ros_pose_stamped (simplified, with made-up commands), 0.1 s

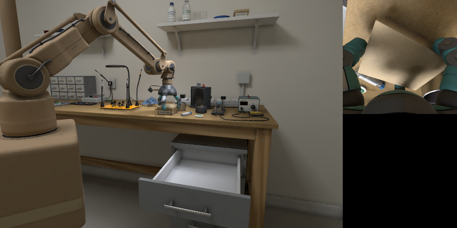R 659 259 868, 0 0 -100, 71 70 0, 104, tips 0 -62 120, 54 31 120, -54 31 120. Camera 152 -798 1039, 44 88 -19, 89 -45 0
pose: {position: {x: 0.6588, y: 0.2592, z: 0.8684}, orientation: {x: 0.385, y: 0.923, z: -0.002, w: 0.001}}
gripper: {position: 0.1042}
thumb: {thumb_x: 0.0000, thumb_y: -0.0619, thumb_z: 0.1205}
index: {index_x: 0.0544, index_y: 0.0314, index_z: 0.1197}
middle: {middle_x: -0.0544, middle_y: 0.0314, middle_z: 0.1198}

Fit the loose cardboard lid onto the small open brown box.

pose: {position: {x: 0.6591, y: 0.2593, z: 0.8686}, orientation: {x: 0.385, y: 0.923, z: -0.002, w: 0.001}}
gripper: {position: 0.1058}
thumb: {thumb_x: 0.0000, thumb_y: -0.0630, thumb_z: 0.1203}
index: {index_x: 0.0557, index_y: 0.0316, index_z: 0.1198}
middle: {middle_x: -0.0557, middle_y: 0.0316, middle_z: 0.1199}
